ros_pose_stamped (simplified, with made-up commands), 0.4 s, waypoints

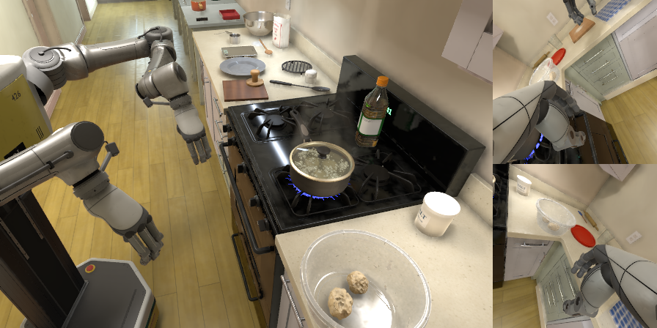R 535 -263 1150, 0 0 -100, 90 -45 0, 55, tips 13 15 134, 25 87 135, 7 86 135, -11 88 131. L 568 108 1104, 9 12 -99, -54 84 5, 41, tips 14 -23 134, 25 -80 135, 6 -81 135, -11 -81 131. Base. Camera 792 -656 1701, -7 77 -63, 100 9 0
right_pose: {position: {x: 0.5350, y: -0.2631, z: 1.1498}, orientation: {x: 0.850, y: 0.527, z: 0.000, w: 0.001}}
right_gripper: {position: 0.0555}
right_thumb: {thumb_x: 0.0127, thumb_y: 0.0148, thumb_z: 0.1341}
right_index: {index_x: 0.0249, index_y: 0.0866, index_z: 0.1352}
right_middle: {middle_x: 0.0066, middle_y: 0.0864, middle_z: 0.1354}
right_ring: {ring_x: -0.0114, ring_y: 0.0875, ring_z: 0.1312}
left_pose: {position: {x: 0.5675, y: 0.1076, z: 1.1037}, orientation: {x: -0.280, y: 0.957, z: 0.046, w: 0.061}}
left_gripper: {position: 0.0411}
left_thumb: {thumb_x: 0.0141, thumb_y: -0.0230, thumb_z: 0.1339}
left_index: {index_x: 0.0248, index_y: -0.0798, index_z: 0.1354}
left_middle: {middle_x: 0.0061, middle_y: -0.0807, middle_z: 0.1353}
left_ring: {ring_x: -0.0110, ring_y: -0.0810, ring_z: 0.1310}
base: {forward: 0.0000, left: 0.0000, turn_left: 0.000}

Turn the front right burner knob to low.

right_pose: {position: {x: 0.5351, y: -0.2636, z: 1.1497}, orientation: {x: 0.850, y: 0.527, z: 0.001, w: 0.001}}
right_gripper: {position: 0.0554}
right_thumb: {thumb_x: 0.0129, thumb_y: 0.0142, thumb_z: 0.1341}
right_index: {index_x: 0.0249, index_y: 0.0864, index_z: 0.1352}
right_middle: {middle_x: 0.0066, middle_y: 0.0864, middle_z: 0.1353}
right_ring: {ring_x: -0.0113, ring_y: 0.0876, ring_z: 0.1317}
left_pose: {position: {x: 0.6076, y: 0.0861, z: 1.0550}, orientation: {x: -0.032, y: 0.976, z: 0.126, w: 0.175}}
left_gripper: {position: 0.0420}
left_thumb: {thumb_x: 0.0135, thumb_y: -0.0216, thumb_z: 0.1337}
left_index: {index_x: 0.0248, index_y: -0.0800, index_z: 0.1352}
left_middle: {middle_x: 0.0061, middle_y: -0.0797, middle_z: 0.1353}
left_ring: {ring_x: -0.0110, ring_y: -0.0801, ring_z: 0.1310}
base: {forward: 0.0001, left: 0.0000, turn_left: 0.000}
